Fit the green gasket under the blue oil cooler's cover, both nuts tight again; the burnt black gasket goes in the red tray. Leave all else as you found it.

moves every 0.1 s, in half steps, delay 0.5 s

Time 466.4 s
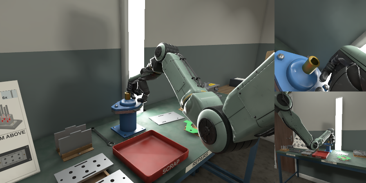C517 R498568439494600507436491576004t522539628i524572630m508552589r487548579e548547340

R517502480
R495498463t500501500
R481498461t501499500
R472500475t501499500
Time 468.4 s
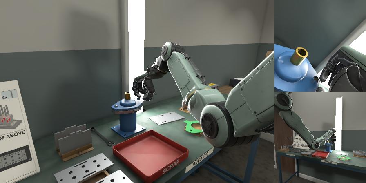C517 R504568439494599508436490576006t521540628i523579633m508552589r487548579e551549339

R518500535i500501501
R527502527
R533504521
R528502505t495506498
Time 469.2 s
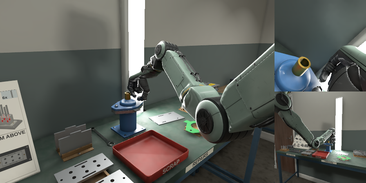C517 R502568443494600507436491576007t524537629i524573631m508552589r487548579e550545343

R473506485i501495498
R479504506i501494497
R487498523i500498499
R502498532
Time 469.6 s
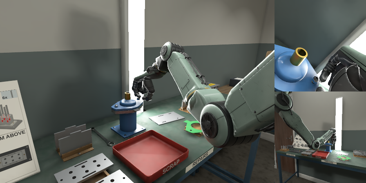C517 R504568440494599508436490576004t522541629i523577632m508552589r487548579e551548339

R516500534i500501501
R528502530
R535504522t494504499
R534504506t493506498
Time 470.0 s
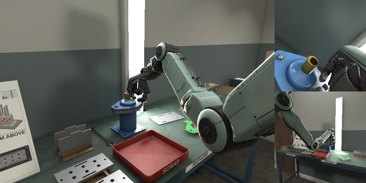C517 R498568439494600507436491576003t522540629i524572630m508552589r487548579e548547340

R516502482t497503499
R494498465t499500500
R479498460t501499500
R475500473t501499500
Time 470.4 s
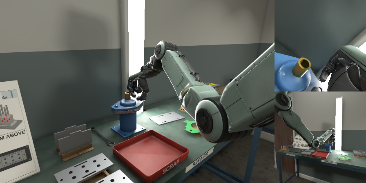C517 R502568443494600507436491576007t525536630i524573631m508552589r487548579e550545343

R474506488i501495498
R481504509
R488498524i500499499
R502498532
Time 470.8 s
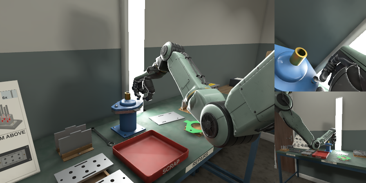C517 R504568439494600508436490576005t521540629i524576632m508552589r487548579e551548339

R515498534
R524500524
R526502512t499506498
R515502505
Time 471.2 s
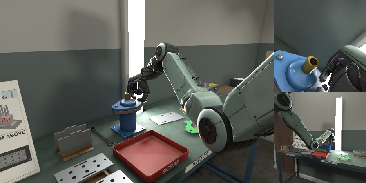C517 R499568439494600507436491576004t522539628i524573630m508552589r487548579e548547340

Rt500501500
hold
hold
R500500500
